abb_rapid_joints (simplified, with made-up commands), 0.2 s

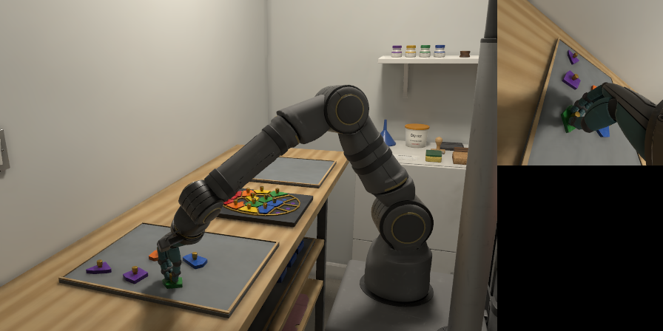R joints -18 23 19 103 -55 52 99, 495 182 32, 0 0 -100, 87 -50 0, 6, tips 12 29 105, 20 47 106, 6 49 105. Torso joints 526. Base. Camera 37 919 512, 34 -90 -28, -94 -35 -2
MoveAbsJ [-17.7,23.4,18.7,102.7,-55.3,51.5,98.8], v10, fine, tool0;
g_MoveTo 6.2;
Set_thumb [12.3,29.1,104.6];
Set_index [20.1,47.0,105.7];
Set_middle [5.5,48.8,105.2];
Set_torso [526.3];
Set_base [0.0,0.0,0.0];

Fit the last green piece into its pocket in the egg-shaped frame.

MoveAbsJ [-17.3,22.1,19.1,102.3,-54.0,52.4,97.1], v40, fine, tool0;
g_MoveTo 0.0;
Set_thumb [13.5,38.8,102.3];
Set_index [19.1,45.1,103.8];
Set_middle [5.5,44.6,104.2];
Set_base [0.0,0.1,0.0];
